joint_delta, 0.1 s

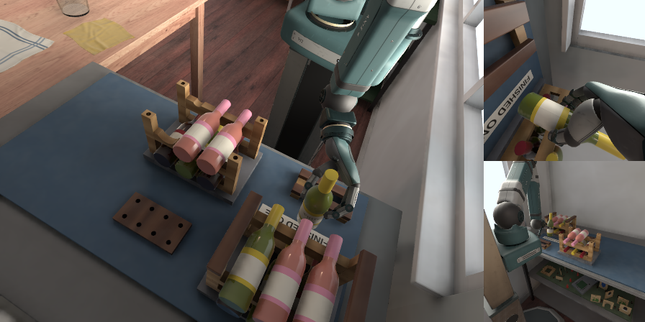R joints -34 46 140 -73 -66, 472 246 938, 84 -10 -53, 16 99 6, 45, tips 16 16 124, 24 76 125, 6 76 125. Torso joints 718. Base. Camera 815 226 1427, -53 -27 -81, -61 78 13

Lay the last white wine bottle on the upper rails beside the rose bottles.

R519362517664638485t501530493i498485497m499486496 B500500500
